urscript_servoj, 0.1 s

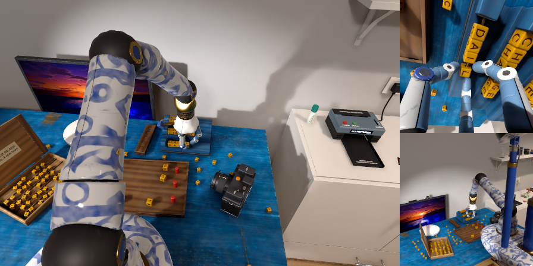R joints -6 55 -23 87 31 39 -17, 600 -88 49, 8 -1 -100, 97 -24 8, 24, tips 0 -20 147, 18 10 147, -17 10 147. Torso joints 589. Base. Camera -78 -167 731, 73 3 -68, 7 -100 3
servoj([-0.1103, 0.9662, -0.4092, 1.5217, 0.5440, 0.6814, -0.3027])
rq_move(211)
set_thumb([0.000, -0.020, 0.147])
set_index([0.018, 0.010, 0.147])
set_middle([-0.017, 0.010, 0.147])
set_torso([0.589])
set_base([0.000, 0.000, 0.0000])

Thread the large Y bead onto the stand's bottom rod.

servoj([-0.1165, 0.9487, -0.4168, 1.5276, 0.5379, 0.6935, -0.2937])
set_index([0.018, 0.011, 0.146])
set_middle([-0.018, 0.010, 0.147])
